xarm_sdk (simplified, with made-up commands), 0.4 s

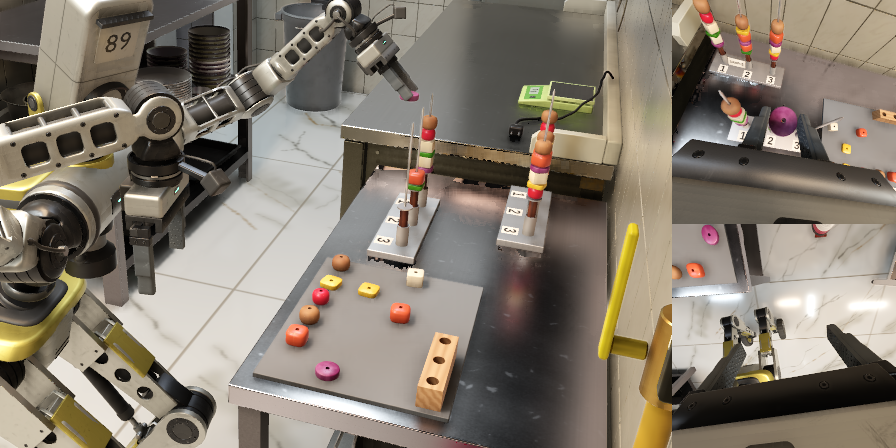R 278 -292 277, 0 0 -100, 0 -100 0, 110. L 561 411 316, 70 -11 -71, -16 -99 0, 37. Base. Camera 603 -1158 812, -10 88 -46, 99 14 5
right.set_servo_cartesian([278.3, -291.5, 276.8, 180.0, -0.1, 0.0])
right.set_gripper_position(850)
left.set_servo_cartesian([561.5, 411.4, 316.1, 179.8, -45.1, -9.1])
left.set_gripper_position(285)
base.move(0.0, 0.0, 0.0)

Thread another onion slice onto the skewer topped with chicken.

right.set_servo_cartesian([279.2, -291.6, 276.4, 180.0, 0.0, 0.0])
left.set_servo_cartesian([593.4, 405.8, 307.8, 180.5, -45.1, -9.2])
left.set_gripper_position(262)
